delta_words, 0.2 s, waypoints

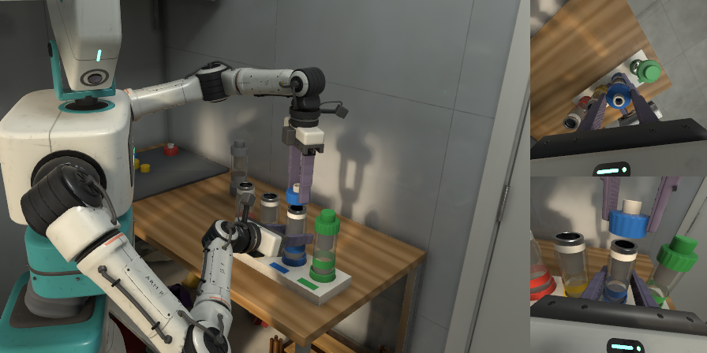R 103 600 1086, 69 30 66, 69 -1 -72, 51. L 95 484 1079, -1 100 0, 31 0 -95, 56. Camera 1547, 1 38 92, 100 -4 0

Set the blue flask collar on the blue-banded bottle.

R down 1 tipaway 0 close 13 L down 18 tipnear 1 tipleft 2 close 12
